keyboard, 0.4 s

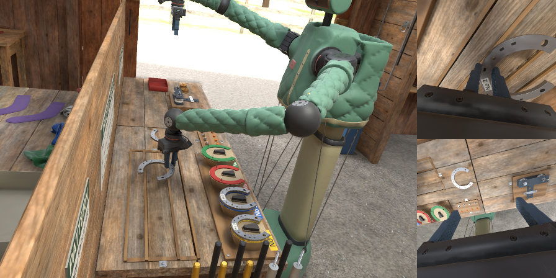R -134 293 1808, 0 100 0, -20 0 98, 110. L -54 741 1207, 0 100 -1, -80 0 -60, 22. Base. Camera 1664, 7 44 89, 99 -15 0

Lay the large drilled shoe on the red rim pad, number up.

L> d65 r21 w8 q42 x22
